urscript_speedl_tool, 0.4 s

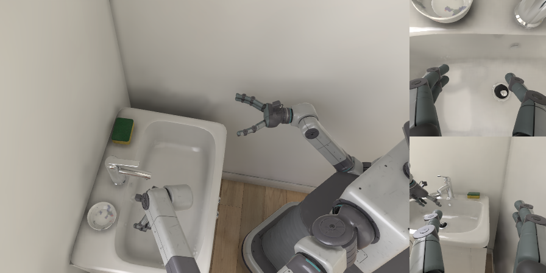R 216 947 604, -100 7 1, 1 -5 100, 126, tips 0 -75 146, 12 74 147, -12 74 147. L -106 1083 290, -47 88 9, 18 0 98, 103, tips 0 60 146, 12 -59 147, -12 -62 147. Camera 1913, 8 88 47, 100 -9 0

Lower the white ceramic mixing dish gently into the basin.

speedl(in_tool([0.000, -0.001, 0.000, 0.00, 0.00, 0.00]), a=5) # right
rq_move(0) # right
set_thumb([0.000, 0.000, 0.000]) # right
set_index([0.000, 0.000, 0.000]) # right
set_middle([0.000, 0.000, 0.000]) # right
speedl(in_tool([0.203, -0.091, -0.041, 0.00, 0.04, 0.01]), a=5) # left
rq_move(44) # left
set_thumb([0.000, 0.000, 0.000]) # left
set_index([0.000, 0.000, 0.000]) # left
set_middle([0.000, 0.003, 0.000]) # left
